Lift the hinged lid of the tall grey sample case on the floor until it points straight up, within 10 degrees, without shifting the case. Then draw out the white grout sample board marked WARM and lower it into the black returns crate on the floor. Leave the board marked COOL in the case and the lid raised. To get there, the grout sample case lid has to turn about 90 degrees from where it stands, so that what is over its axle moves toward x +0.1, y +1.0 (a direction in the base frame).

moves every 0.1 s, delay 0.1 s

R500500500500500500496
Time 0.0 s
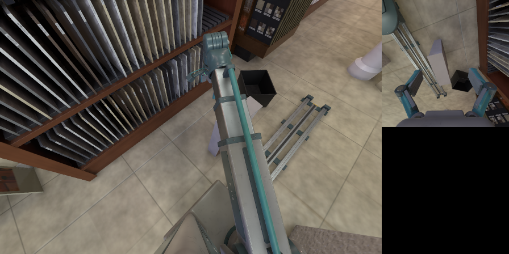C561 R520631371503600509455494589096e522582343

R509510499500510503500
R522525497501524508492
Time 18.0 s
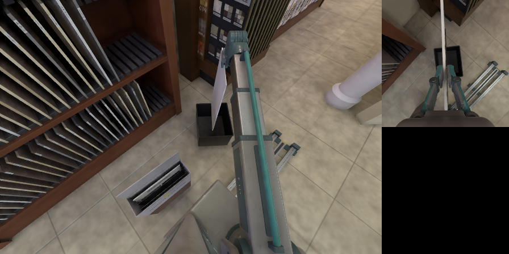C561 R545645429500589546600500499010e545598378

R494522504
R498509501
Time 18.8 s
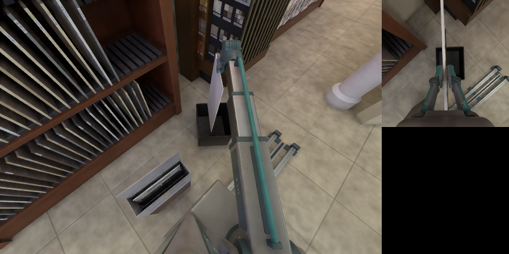C561 R541655432497589545600500505010e543606381

hold
hold
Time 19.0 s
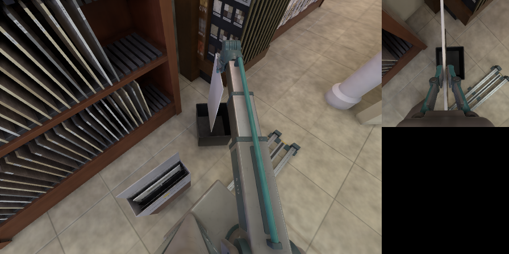C561 R541655431497589545600500505010e543606381

hold
hold
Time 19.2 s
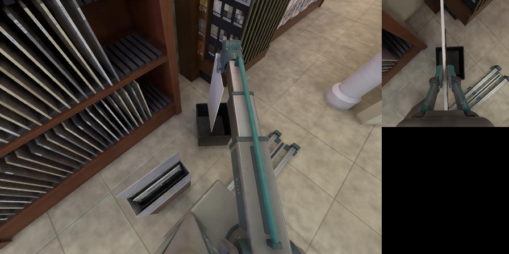C561 R542655431497589545600500505010e544606381

R499510500
R498525500
R499542500500500501500
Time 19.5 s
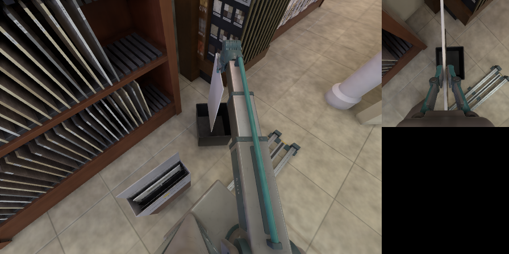C561 R542656432497589545600500505010e543607381

R500552499499500503500
R502559499498500504500
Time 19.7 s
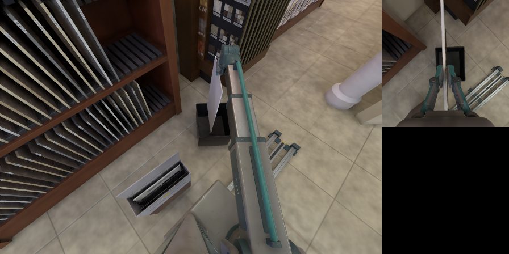C561 R541663432497589546600500505010e543613380

R502563499498500505500
R503564499499500505500
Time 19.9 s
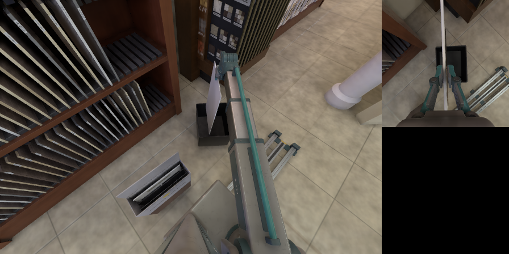C561 R541673432495589546600503505010e544622381

R502564499499500505500
R502563498499500505500
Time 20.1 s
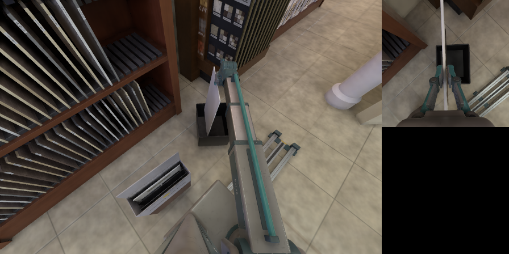C561 R542685432493589546600506505010e546632381

R503563498498500505500
R507560499498500505500
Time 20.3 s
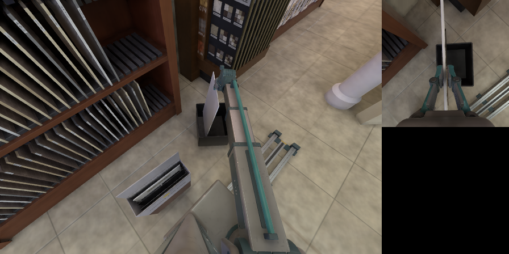C561 R542696432490588546600508505010e547642381

R513555499498500506500
R522547500499500508500
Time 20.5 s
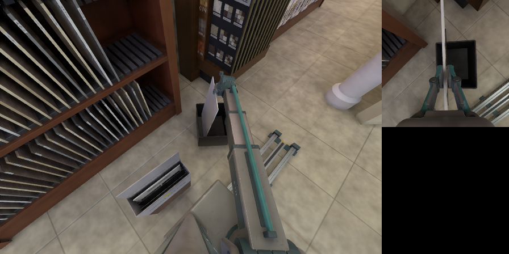C561 R543707432488588545599511505010e549652382

R532539500499500510500
R545529501499500512500
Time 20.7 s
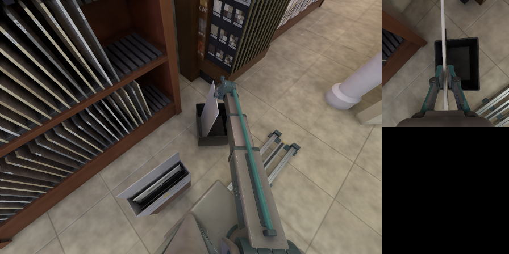C561 R546717432485588545599514505010e553660382

R555522501499500514500
R561518501499500515500
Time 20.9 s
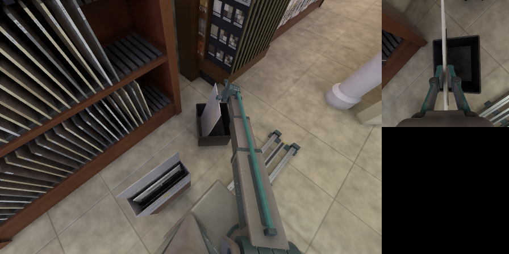C561 R552723433479587545598520506010e562667383

R563520502499500515500
R562523502499501515500
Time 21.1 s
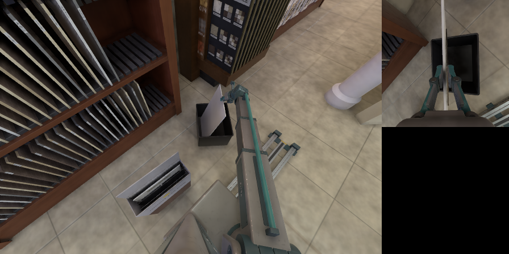C561 R562726433472585543596529506010e575670385

R561527502499501515500
R559531502499501515500
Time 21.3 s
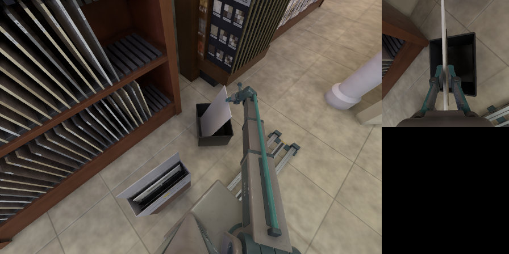C561 R573730434464583543593537506010e588675386

R558534502499500515500
R556537502499500515500
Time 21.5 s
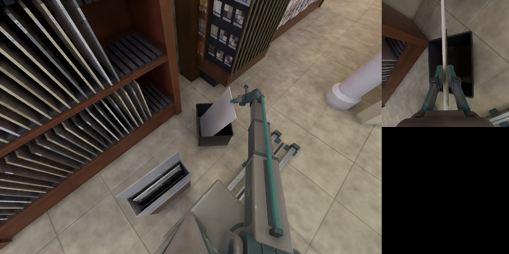C561 R583735434457579543589546505010e601681387

R553541502499500515500
R551543502499500515500
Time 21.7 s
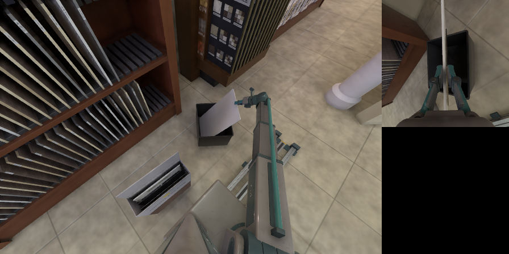C561 R593741435449575542584554505010e613689389

R548545503499500515500
R544547503499500515500
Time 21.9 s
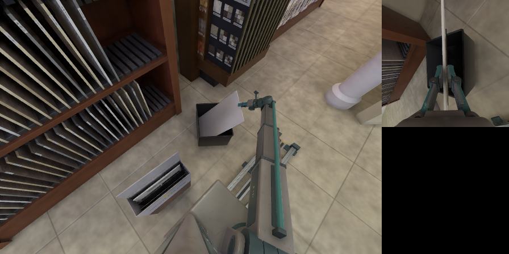C561 R601748435442570542579562505010e625698390

R539545502499501514500
R532538501499501511500
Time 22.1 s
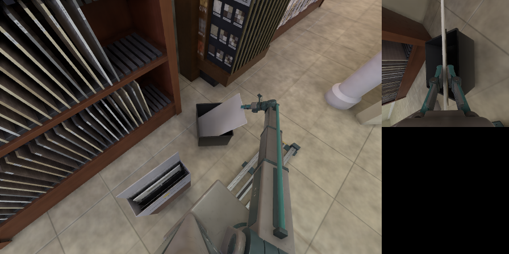C561 R609756436436565541573569505010e635709392

R525529501499501508500
R515517501500500505500
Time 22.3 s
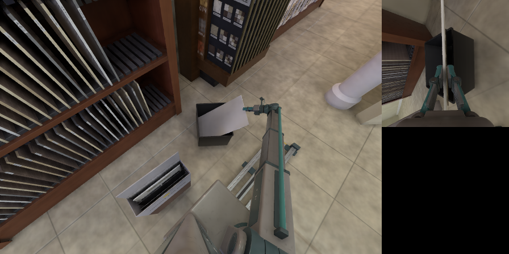C561 R615763436431560541567574504010e643718393

R507508500
hold
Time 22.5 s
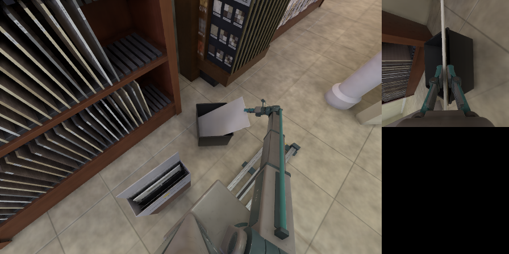C561 R619767436429557541564577504010e648723393

hold
R499500500500500500522
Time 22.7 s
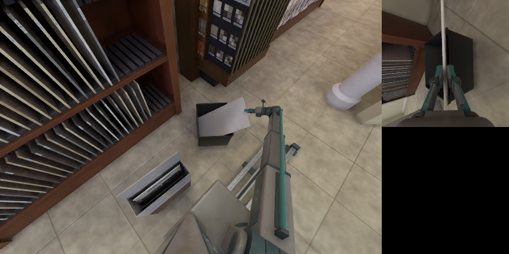C561 R619768436429557541563577504010e649724393

hold
hold
